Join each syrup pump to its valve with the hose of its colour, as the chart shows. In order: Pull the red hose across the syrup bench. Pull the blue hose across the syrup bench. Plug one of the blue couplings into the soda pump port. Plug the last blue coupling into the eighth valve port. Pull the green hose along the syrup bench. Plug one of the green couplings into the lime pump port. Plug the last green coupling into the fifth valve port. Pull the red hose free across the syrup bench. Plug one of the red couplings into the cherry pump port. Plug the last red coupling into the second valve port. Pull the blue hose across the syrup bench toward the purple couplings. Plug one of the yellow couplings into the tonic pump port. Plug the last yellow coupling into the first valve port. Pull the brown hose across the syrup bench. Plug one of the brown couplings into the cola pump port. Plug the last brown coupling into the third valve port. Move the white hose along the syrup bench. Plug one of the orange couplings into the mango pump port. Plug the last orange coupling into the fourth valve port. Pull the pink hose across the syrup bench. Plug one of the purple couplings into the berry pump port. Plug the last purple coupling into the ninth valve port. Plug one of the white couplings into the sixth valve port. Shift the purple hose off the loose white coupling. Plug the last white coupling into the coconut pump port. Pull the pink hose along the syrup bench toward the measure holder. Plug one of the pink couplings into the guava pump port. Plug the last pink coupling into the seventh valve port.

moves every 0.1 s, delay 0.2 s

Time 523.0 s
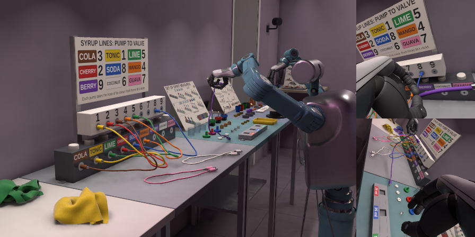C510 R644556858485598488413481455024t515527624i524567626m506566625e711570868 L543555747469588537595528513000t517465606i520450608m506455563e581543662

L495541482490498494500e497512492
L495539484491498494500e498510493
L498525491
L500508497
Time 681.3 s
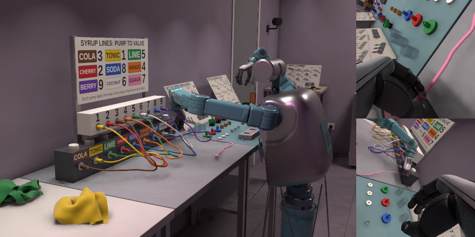C510 R598555866485598488413481455025t515527624i524567626m507567625e671566875 L498612793469595500456486412013t515468625i524439626m507439626e524565706

Lt501488496i499505498m500505497
Lt502478491i498510496m499510495
Lt503472487i497514494m499513493
Lt503473488
Li497515495m499514494
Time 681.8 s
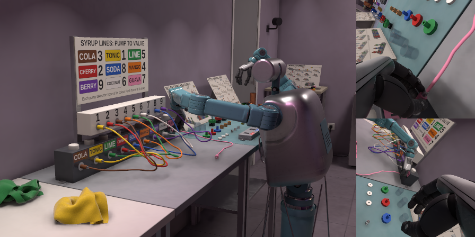C510 R598555866485598488413481455025t515527624i524567626m507567625e671566875 L498612793469595500456486412010t515465624i524440625m507440625e524565706

hold
Li498515494
hold
L499500500500501500500
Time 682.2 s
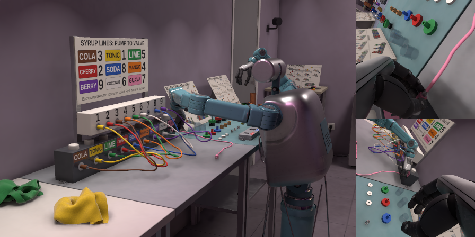C510 R598555866485598488413481455025t515527624i524567626m507567625e671566875 L498612793469595500456486412009t515465624i523440626m507441625e524565706

L497500500
L496500501
L494500501
L493500501
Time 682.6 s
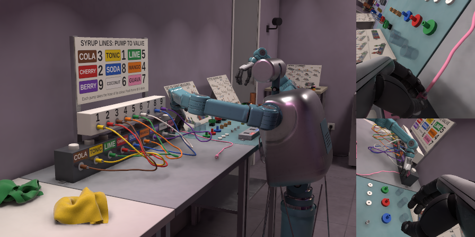C510 R599555866485598488413481455025t515527624i524567626m507567625e671566875 L498612793469595500454486412009t516465624i524440625m507441625e524565707

L492501501
L492501501
hold
hold
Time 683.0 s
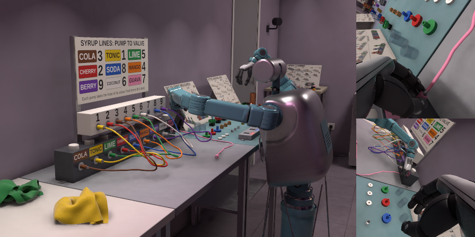C510 R599555866485598488413481455025t515527624i524567626m507567625e671566875 L497612793470595500454486412009t517464624i524440625m508441625e524566708

hold
L492500501
L491500501t499474489e501496503
L490500500
L489501500
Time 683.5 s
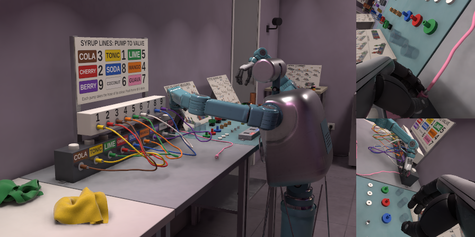C510 R599555866485598488413481455025t515527624i524567626m507567625e671566875 L497611793470595500454486412009t518464624i524440625m508441625e524565708

L489501500
Lt501474489i497515495m498513494
hold
hold
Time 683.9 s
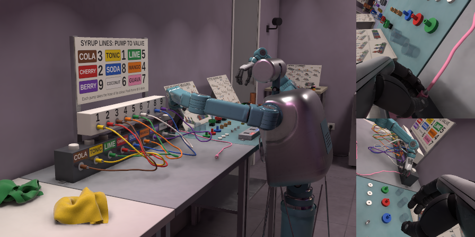C510 R599555866485598488413481455025t515527624i524567626m507567625e671566875 L496611793470595500454486413009t518464624i524439625m507440625e524565709

L492502500500498501500
L492502500500497501500
L490502500
L489502500
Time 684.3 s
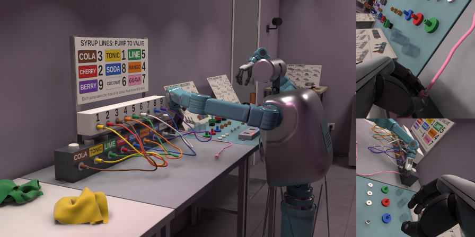C510 R599555866485598488413481455025t515527624i524567626m507567625e671566875 L495611793470595500455486412009t518463624i523439626m507440625e524565709

hold
hold
hold
L493502499t499487495i499508497m499507497
L496501499t499500500i500501500m500501500
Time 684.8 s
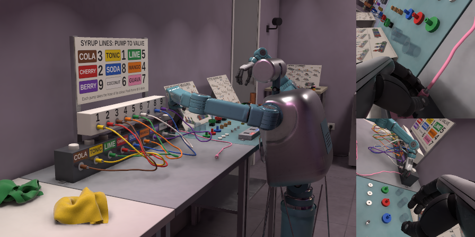C510 R599555866485598488413481455025t515527624i524567626m507567625e671566875 L495611794470595500455486412009t520463624i523439626m507440625e524565710

L498500499t500501500i500499500m500499500
L501498499t500502500i499499500m500499500
L505490497t500502500i499498500m500499500
L510481495500499500500t500502500i500498500m500498500
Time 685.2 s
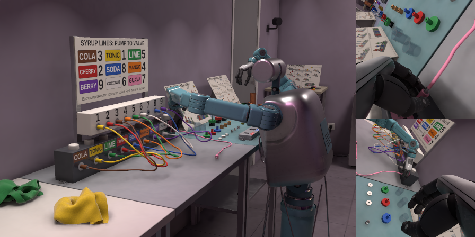C510 R598555866485598488413481455025t515527624i524567626m507567625e670566875 L495611793469595500456485411013t520465624i524436626m507437626e524564709

L515472493501496500500t498507500i500496499m500495499
L519469491500491499500t497506500i501498499m499496499
L524467487500484498500t497505500e506473478
L527468483501478497500t497503500m499500500e509469475
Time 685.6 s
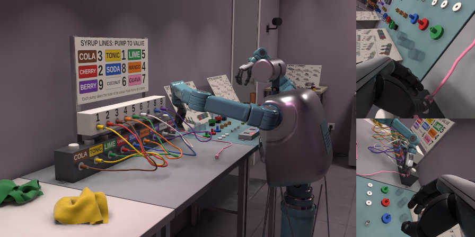C510 R598555866485598488413481455025t515527624i524567626m507567625e671566875 L501600791469595498462486409022t518470624i523433626m507433625e525558703

L526472482502474496500e511469475
L522478481502472496500e512473476
L519483481503471496500e512477479
L518484482503470496500e513478482
